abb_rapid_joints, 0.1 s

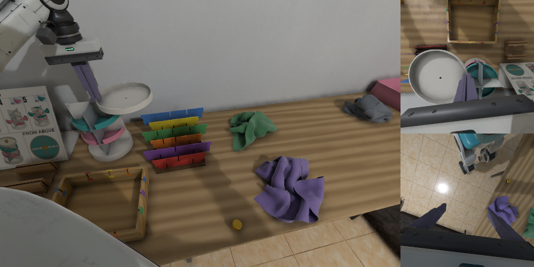R joints 116 70 -82 126 -63 110 -83, 310 -290 344, 0 0 -100, 58 81 0, 128. L joints 73 74 -47 78 80 -116 45, 417 555 286, -1 -2 -100, -71 70 -1, 1. Torso joints 390. Base. Camera 143 38 583, 64 33 -69, 46 -89 0
T_ROB_R: MoveAbsJ [115.7,70.1,-81.7,125.9,-62.8,110.1,-82.9], vmax, fine, tool0;
T_ROB_R: g_MoveTo 128.0;
T_ROB_L: MoveAbsJ [73.2,74.5,-46.6,77.8,80.1,-115.8,44.8], vmax, fine, tool0;
T_ROB_L: g_MoveTo 1.0;
Set_torso [390.0];
Set_base [0.0,0.0,0.0];

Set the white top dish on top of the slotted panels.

T_ROB_R: MoveAbsJ [115.7,70.0,-81.7,125.8,-62.6,110.2,-82.9], vmax, fine, tool0;
T_ROB_L: MoveAbsJ [80.9,68.4,-52.6,66.2,74.3,-114.5,40.4], vmax, fine, tool0;
T_ROB_L: g_MoveTo 0.0;
Set_torso [389.1];
